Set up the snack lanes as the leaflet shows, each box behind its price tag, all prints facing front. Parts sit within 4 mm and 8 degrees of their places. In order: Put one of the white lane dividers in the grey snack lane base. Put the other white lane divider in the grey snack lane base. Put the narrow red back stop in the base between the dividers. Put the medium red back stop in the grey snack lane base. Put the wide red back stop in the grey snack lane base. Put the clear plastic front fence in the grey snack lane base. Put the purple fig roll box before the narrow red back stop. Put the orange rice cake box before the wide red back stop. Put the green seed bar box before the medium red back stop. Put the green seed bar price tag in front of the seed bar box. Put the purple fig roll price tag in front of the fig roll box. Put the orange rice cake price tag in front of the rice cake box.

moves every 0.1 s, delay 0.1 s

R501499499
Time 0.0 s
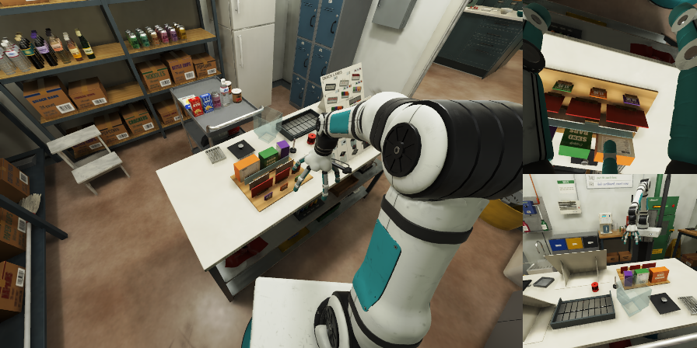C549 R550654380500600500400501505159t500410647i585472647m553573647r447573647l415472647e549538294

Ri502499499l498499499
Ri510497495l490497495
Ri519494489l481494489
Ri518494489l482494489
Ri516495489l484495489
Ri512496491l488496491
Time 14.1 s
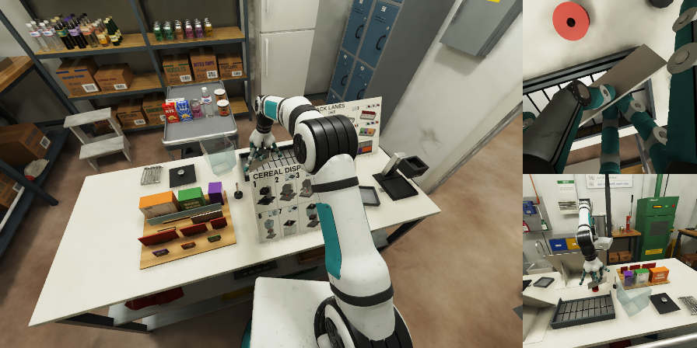C549 R497662416490599493442500581001t500495645i595469643m506508648r494509647l405469643e530566328

R507500499499508499500
R510501500498512499500
R512502501497515499500
R513503502497517499500
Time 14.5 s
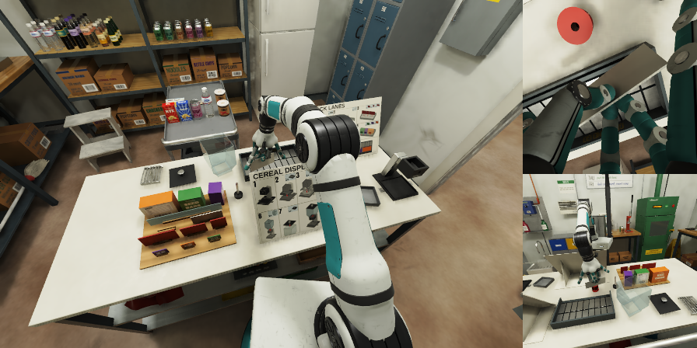C549 R500663417491599492454503589001t500495645i595469643m506508648r494509647l405469643e531566328

R513503502497518499500
R513503503497519499500
R512503504497519499500
R511503504497518499500
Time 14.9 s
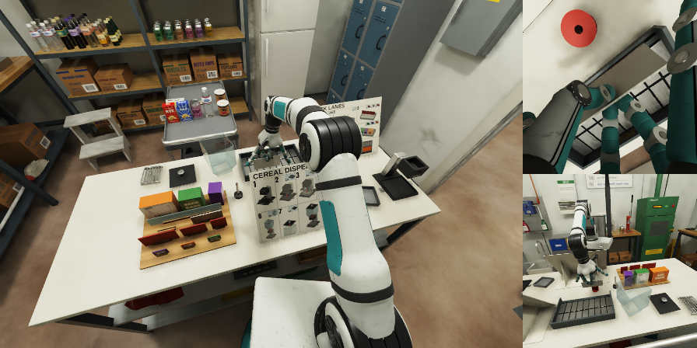C549 R506665418490599490480508598001t500495645i595469643m506508648r494509647l405469643e533568330

R510504505497518499500
R509504506497518500500
R508504506497518501500
R508504506496518501500
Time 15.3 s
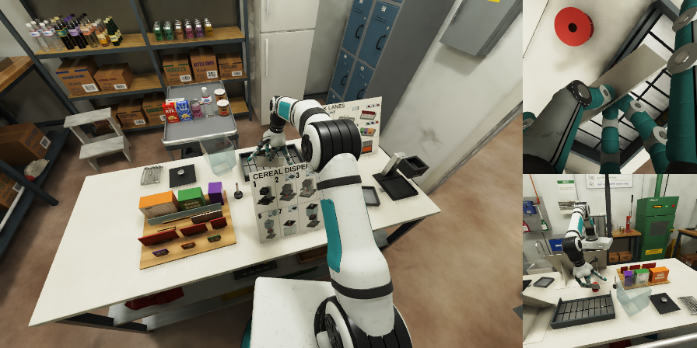C549 R510667421487598488511514598001t500495645i595469643m506508648r494509647l405469643e535572334

R507504507497518501500
R505504507497518501500
R504504508497518501500
R504504508497518501500
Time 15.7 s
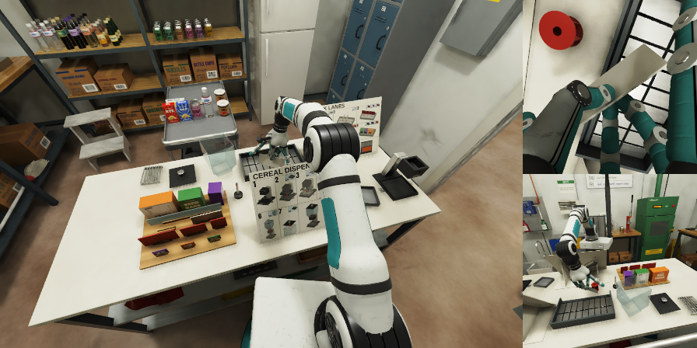C549 R511669424483598487535519592001t500495645i595469643m506508648r494509647l405469643e537575336

R503504508497518502500m488487489
R501504509498518502500
R500505509498518502500
R499504509498518503500
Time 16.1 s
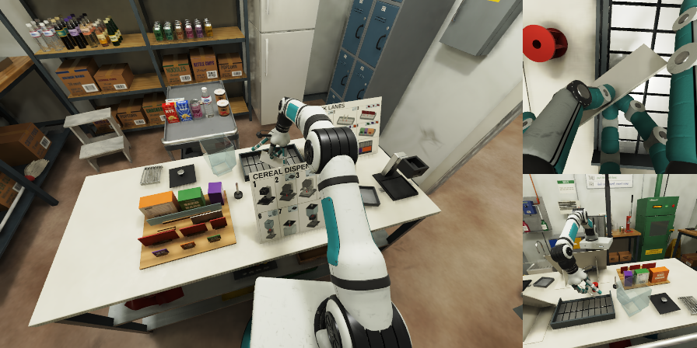C549 R512672429477597488558523578001t500495645i595469643m506508648r494509647l405469643e538580339

R499505509498518503500
R498504510498519503500
R497505509498519503500
R495505509498518503500
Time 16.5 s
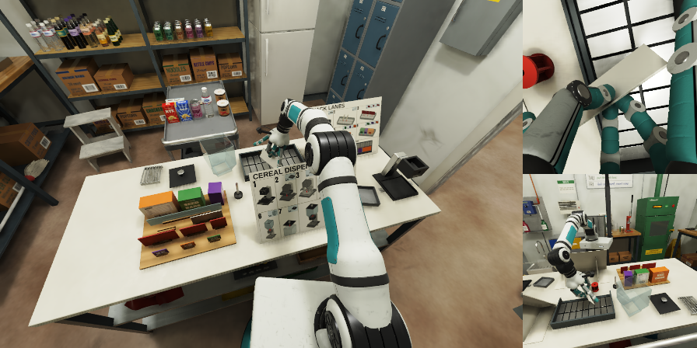C549 R510674434470595492577529557001t500495645i595469643m506508648r494509647l405469643e540584341

R494506509498518503500
R494507508499517503500
R495506507500516503500
R496505504500513502500
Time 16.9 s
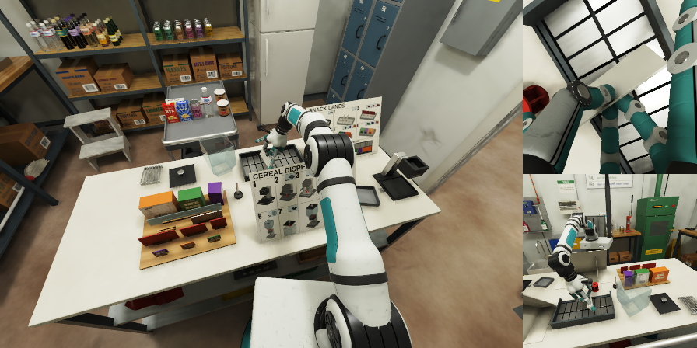C549 R507678438465594498588533534001t500495645i595469643m506508648r494509647l405469643e540587342

R497505502500510502500
R498506501
R500507500
R501505499500500500500
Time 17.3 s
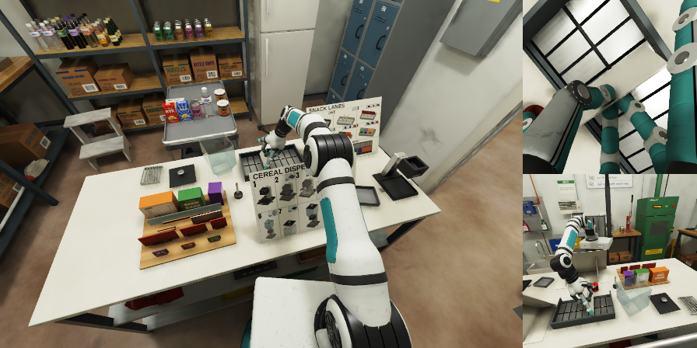C549 R505681440463593502590535524001t500495645i595469643m506508648r494509647l405469643e540588343

hold
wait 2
R500500500501501499500
R498502500501501498500
R498503500501500498500
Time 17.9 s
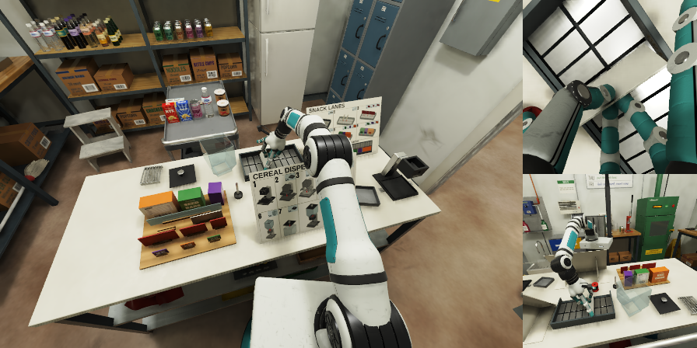C549 R505682440464593503591534523001t500495645i595469643m506508648r494509647l405469643e539588343

R499505499
R499504499
R498502498
R495501498501500496500
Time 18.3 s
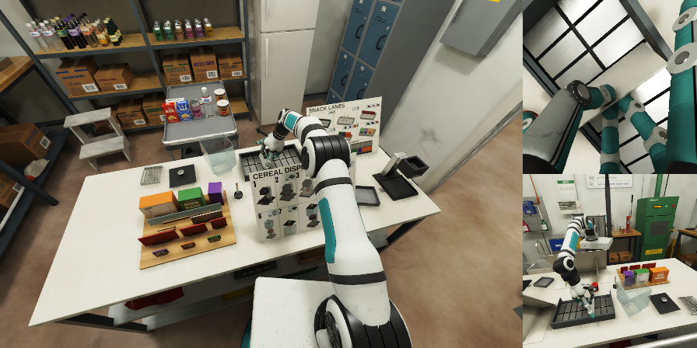C549 R505684440465594504592533523001t500496645i595469643m506509648r494509647l405469643e538589343

R493501498502500491500
R491501497504500487500
R492499497505500485500
R491501497504500483500
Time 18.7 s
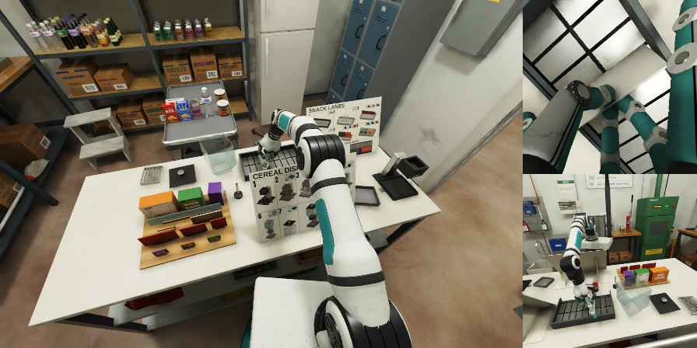C549 R502684440479598508595518524001t500496644i595469643m506509648r494509647l405469643e532586341

R491502497504500482500
R491503497505500482500m488487489r513485487
R492503497505500483500
R496500497504500490500
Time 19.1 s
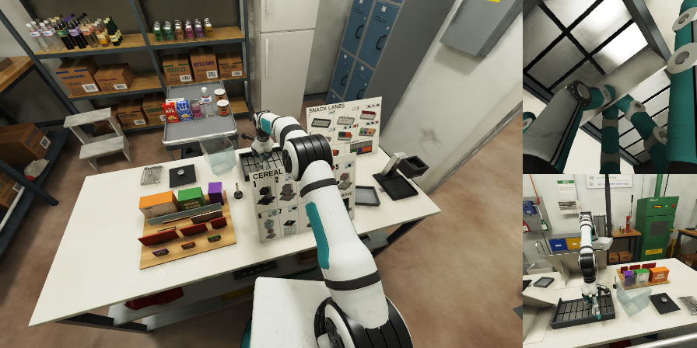C549 R499686439505599515596491525001t500496644i595469643m506509648r494509647l405469643e523587339

R499500498
R501500499500500499500
hold
hold
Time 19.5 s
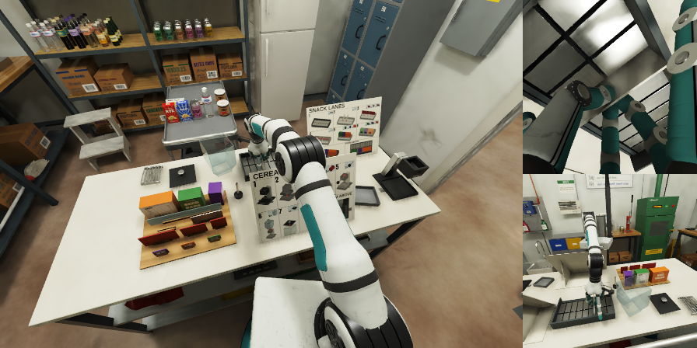C549 R498686439511598517596485524001t500496644i595469643m506509648r494509647l405469643e522587339

Rt500512492i504499498m490490493r510488491l496499498
Rt500504497i501500499m497497497r504496497l499500499
Rt500499500i499500500m500501500r500501500l501500500
Ri499500501l501500501
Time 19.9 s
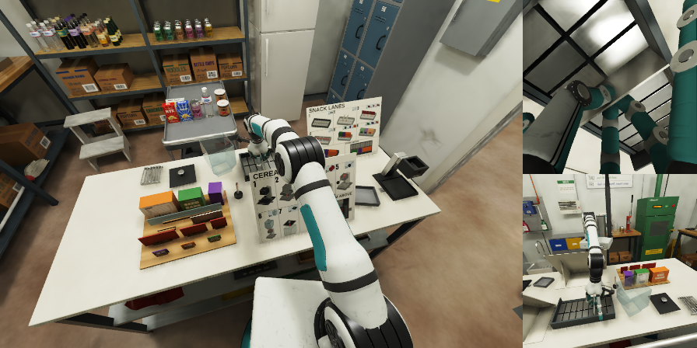C549 R498686439512598517596484525003t500495645i596469643m506509648r494509648l404469643e522587339

Rt500499500m500500499r500500499
Rm500500499r500500499
Rt500496500i502499499m501501499r499501499l498499499
Rt500492500i508498495m502503499r498503499l492498495
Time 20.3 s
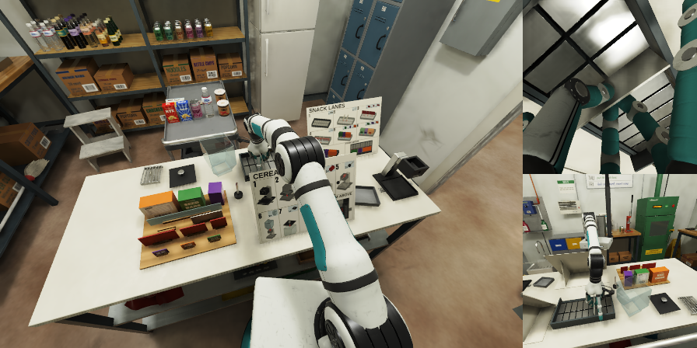C549 R498686439512598517596485525006t500494645i596469643m507511648r493511648l404469643e522587339

Rt500491501i508497494m502502499r498502499l492497494
Rt500494502i512496491l488496491
hold
Ri507498494l493498494
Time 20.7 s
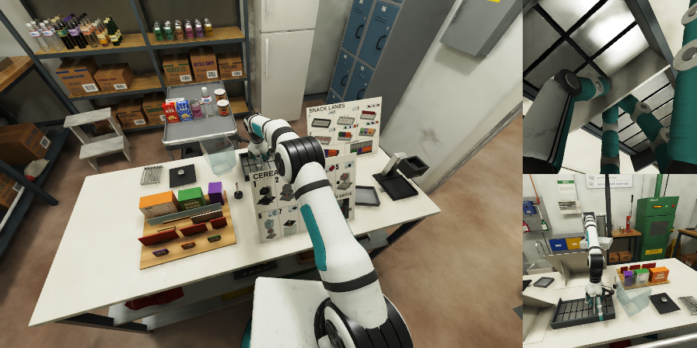C549 R498686439511598517596485525016t500485646i603466637m509513646r491513646l397466637e522587338

hold
Ri504499497l496499497
hold
R501498499t500501500i508498493m499499500r500499500l492498493
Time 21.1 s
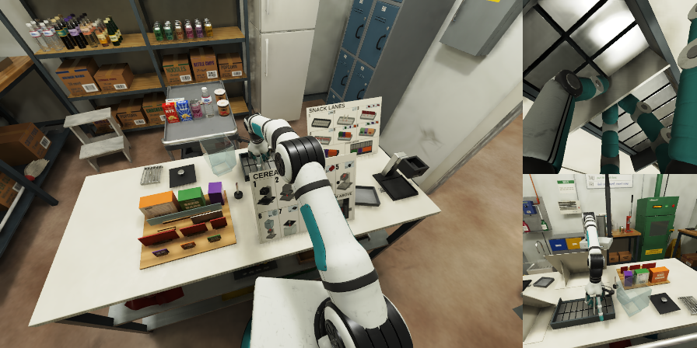C549 R498686439511598517596485525016t500484647i605466636m509513646r491513646l395466636e522587338

R501495499t500503498i506498495m499498499r501498499l494498495
R501490499t500501500m499499500r500499500
R501481499
R501473498r500500501
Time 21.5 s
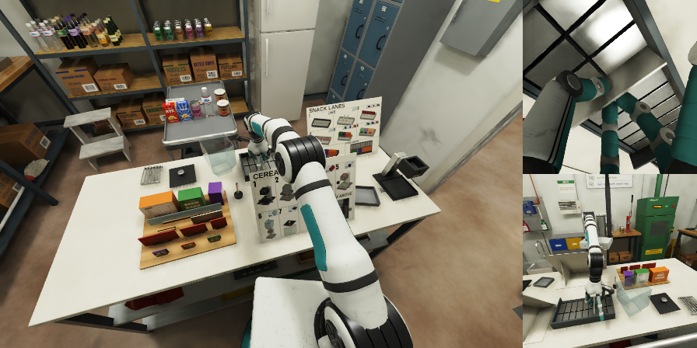C549 R498684439511598517596485525013t500486646i612464630m509512646r491512646l388464630e522586338

R500464498
R498457497
R494451495500497500500
R490449493500493501500
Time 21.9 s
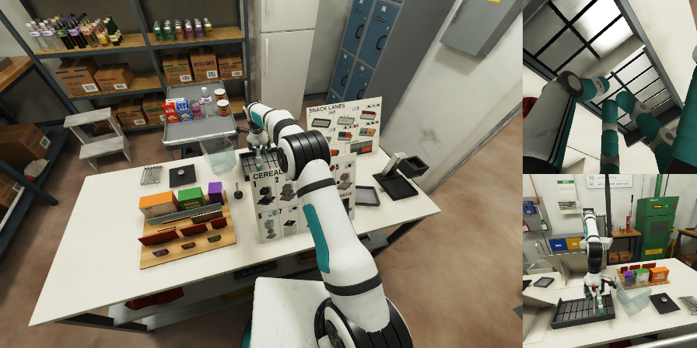C549 R497669439511598517596485525014t500485647i612464630m508512646r491512647l388463630e523580335

R484451489499489501500
R479455485499486501500
R474464480499484501500
R472474476499483502500
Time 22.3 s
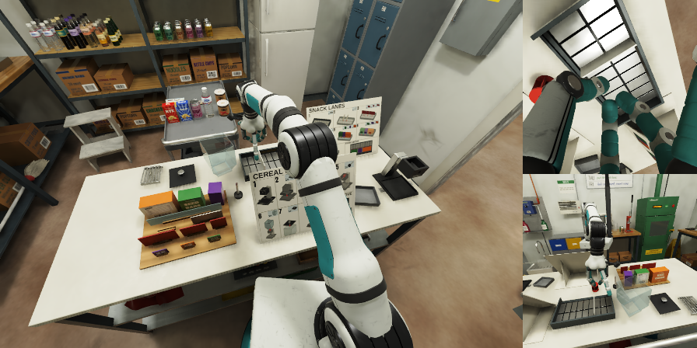C549 R490649435507598518591486539014t500485647i612463630m508512646r491512647l388463629e522571329

R470485473499482502500
R471492471499482501500
R471498469498482501500
R472501468498482502500
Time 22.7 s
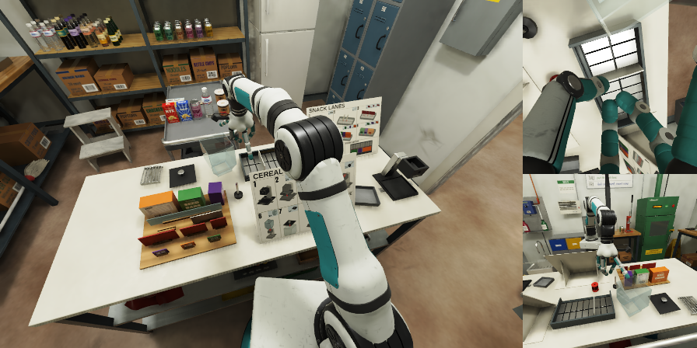C549 R475641422500598517575488565014t500485647i612463629m508512646r491512647l388463629e519561320

R474504466498482502500
R475507464498482501500
R475509464499482501500
R476510464499482501500
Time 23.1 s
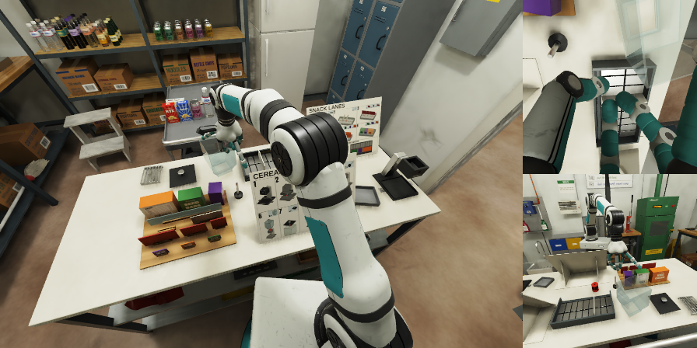C549 R465643409495599514557491582014t500485647i612463629m508512646r491512647l388463629e518557314

R478512462498482501500
R480513462498482501500
R482514462498483501500
R483514461498483501500
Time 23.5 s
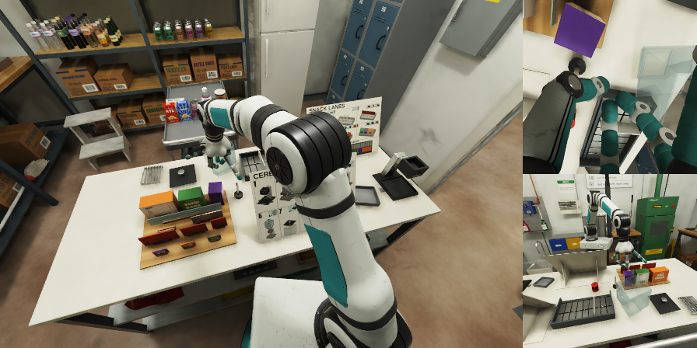C549 R453650391490599510529494595014t500485647i612463629m508512646r491512647l388463629e516552306

R484514461498482500500
R486514462498482500500
R488516463498482500500
R491515464498482500500
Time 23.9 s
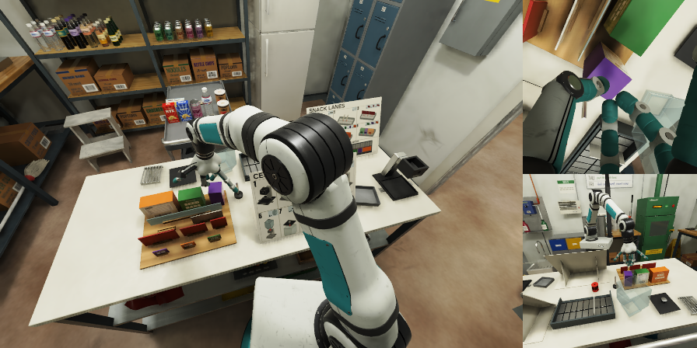C549 R446657374488599504502496600014t500485647i612463629m508512646r491512647l388463629e514550301

R493514468498483500500
R495513473498485500500
R498512479498488500500
R500510485499491500500
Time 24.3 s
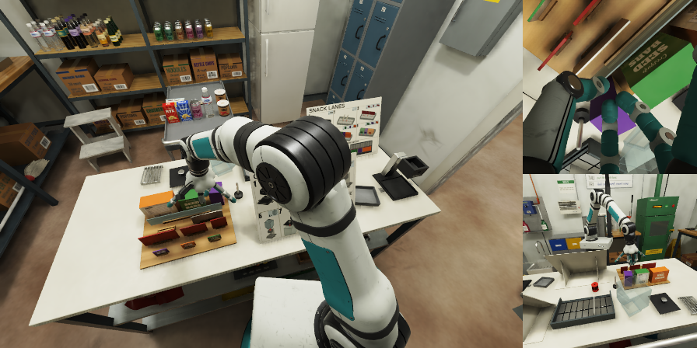C549 R443663362488599499480499598014t500485647i612463629m508512646r491512647l388463629e512549299

R501508492499495500500
R501507497
R501504499
hold
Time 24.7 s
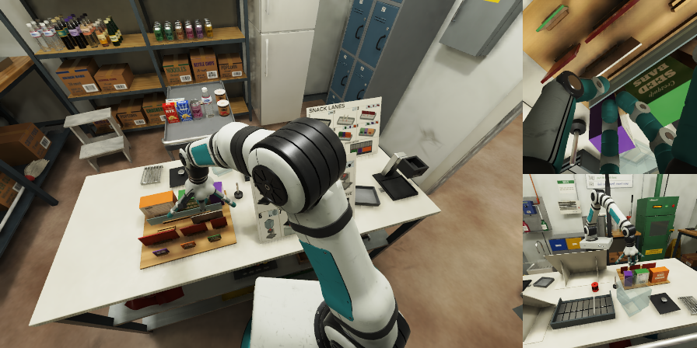C549 R443668358488599496472500596014t500485647i612463629m508512646r491512647l388463629e511550300

hold
R501503499
R501508499
R502517498500499500500
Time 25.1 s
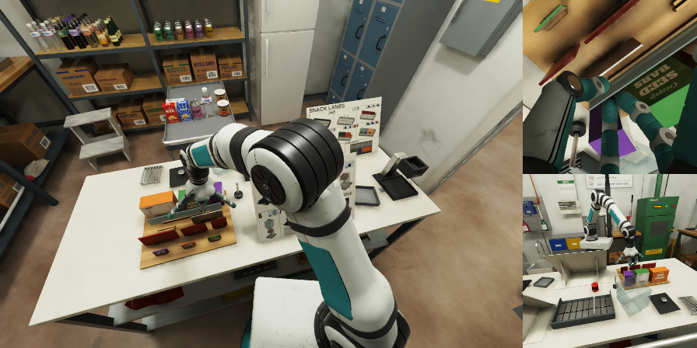C549 R443669358488599496472500596014t500485647i612463629m508512646r491512647l388463629e511550300

R502524498
R501527499
R501527499
R501520499
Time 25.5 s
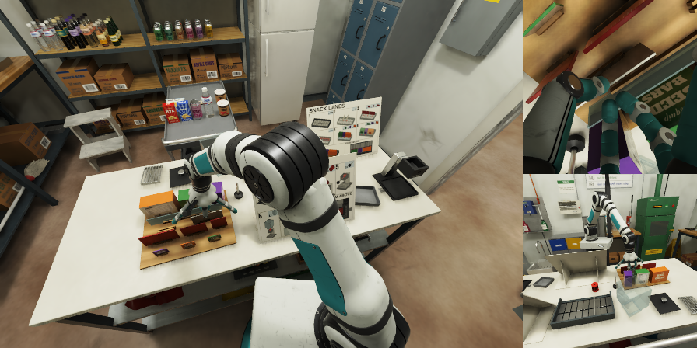C549 R443680358489599496471501596014t500485647i612463629m508512646r491512647l388463629e508554303

R501511499
R501504499
hold
hold
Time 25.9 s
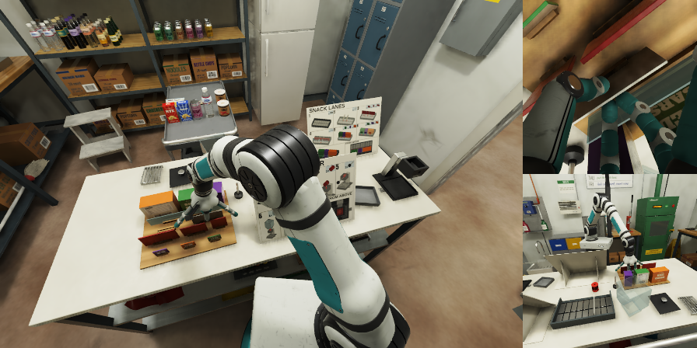C549 R443685358488599496471500596014t500485647i612463629m508512646r491512647l388463629e506557305

R501498499
Rt500502500m499499500r502498500
Rt500505500m497496500r503495500
Rt500505500r504495500
Rt500506500m497496500r504495499
Rt500506500m496495500r505494502
Rt500503499m495495501
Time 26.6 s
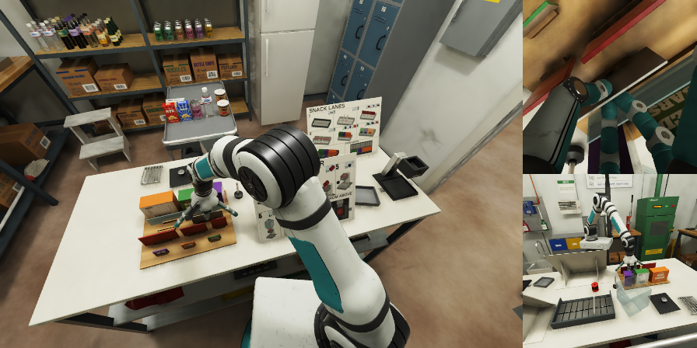C549 R443685358488599496471500596005t500490647i612463629m507509647r493508648l388463629e506557305

Rm495494501r503496497
Rt500509494i498501502m494493493r508490490l502501502
Rt500517489i495502504m490488487r511486486l505502504
Rt500521486i494502505m488485484r514484484l506502505
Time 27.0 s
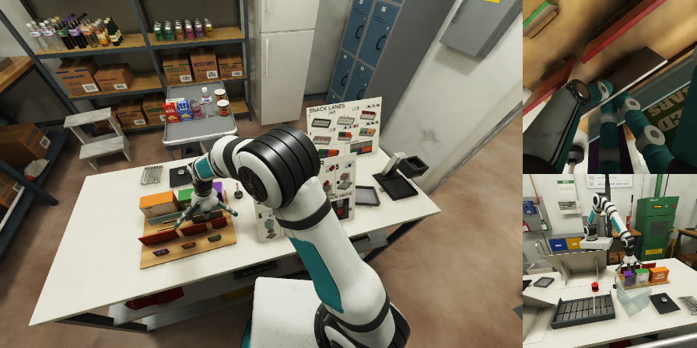C549 R443685358488599496471500596002t500492647i612464630m506506650r494506649l388464630e506557305

Ri494502505m488485486l506502505
Rt500518488i494502505r512483486l506502505
Ri494502505l506502505
Ri494502504l506502504
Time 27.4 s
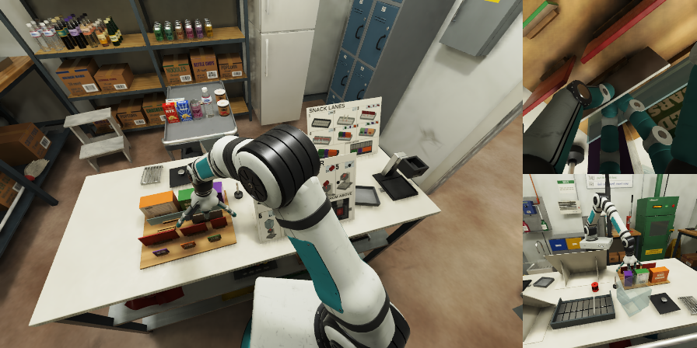C549 R443685358488599496471500596000t500494646i605466636m506507648r495507648l395466636e506557305

Ri494502504l506502504
R501498499i494502504m488485487l506502504
R501495499i493502504r513482486l507502504
R501490499
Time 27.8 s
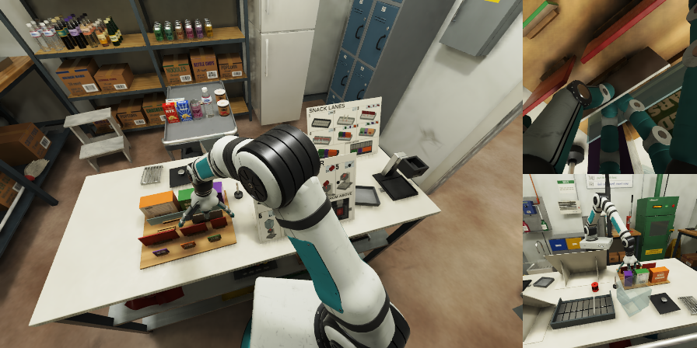C549 R443684358488599496471500596000t500494646i597469641m506507648r495507648l403469641e506556305

R501482499
R502474500i497501501l503501501
R505465503500503500500i497501501l503501501
R510460508500506501500
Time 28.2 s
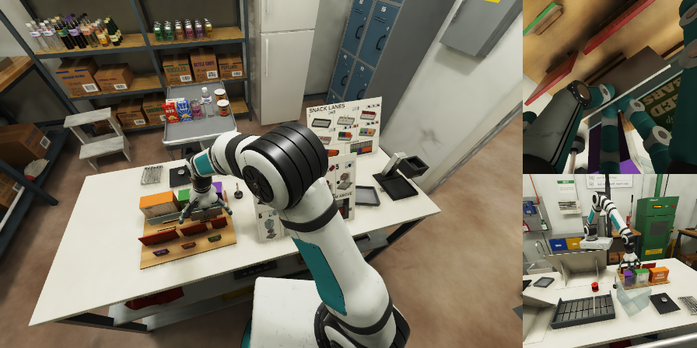C549 R444676358488599496471500596000t500494646i592470644m506507648r495507648l408470644e510552301

R517461517499511502500i498501501m489485488r513482485l502501501
R524465523499515502500
R529472528500517503500
R531479530501517505500
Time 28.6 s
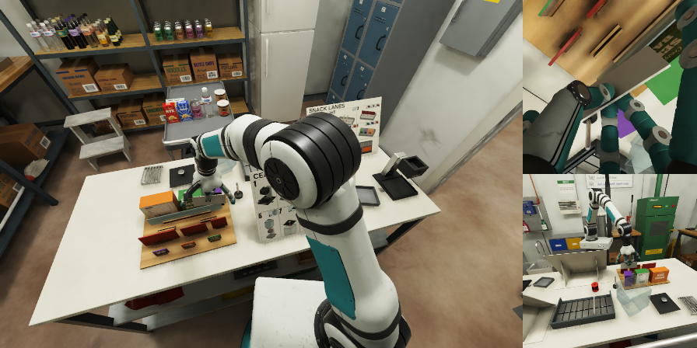C549 R450661365486599498486500599000t500494646i590471645m506507648r495507648l410471645e516548300

R533485532501517505500
R534488534501517505500
R535490535501517505500
R536492536501517505500
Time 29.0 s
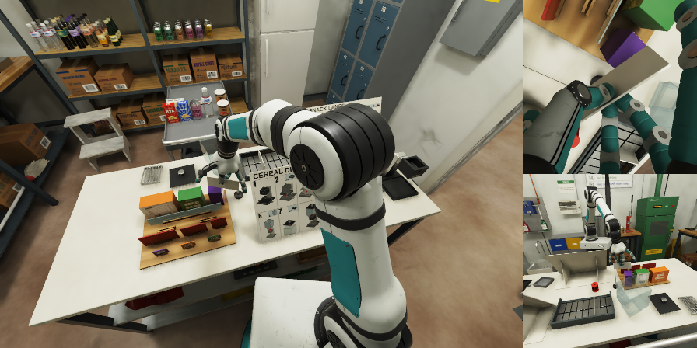C549 R464654380478598503513500599000t500494646i589471645m506507648r495507648l411471645e524545301

R536494537500517505500m488486488
R537496537499517505500
R537498537497517505500
R537499537496517504500
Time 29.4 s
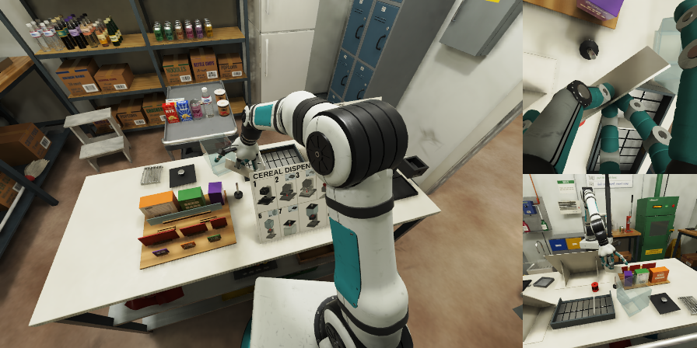C549 R481652399471595509541504591000t500494646i589471645m506507648r495507648l411471645e532548309

R536501536495516503500
R535501535494516504500
R534503534493516504500
R533505533492516503500t501518488m489487489r514482485
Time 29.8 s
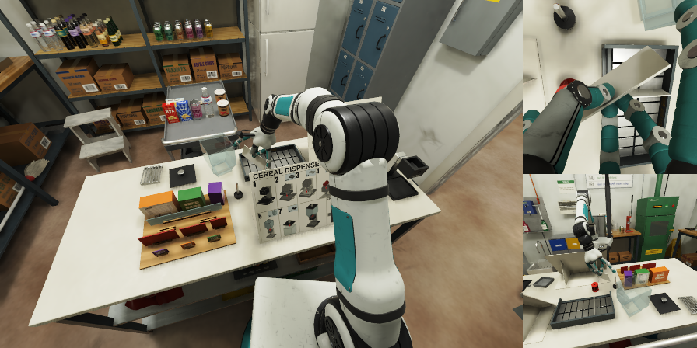C549 R494652414468595508559513579000t500494646i589471645m506508648r495507648l411471645e536553317

R531506532491515503500
R530508531491515503500
R529511528492515503500
R527513527492515503500
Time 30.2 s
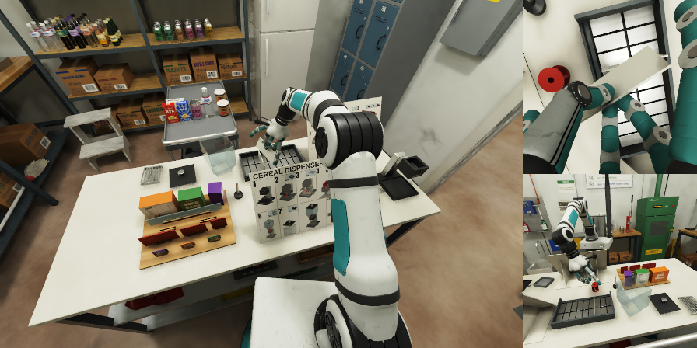C549 R507656428466594503575526561000t500495646i589471645m506508648r495507648l411471645e541566330

R525518525492515503500
R524524523493516503500
R520530519494515504500
R515534514496512503500
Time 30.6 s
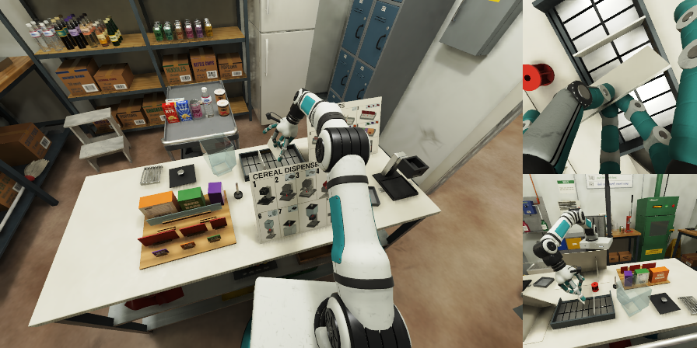C549 R518664440462592499586536537000t500495646i589471645m506508648r495507648l411471645e546582341

R509533508499508502500
R504526503
R502517500
R501510499500500500500
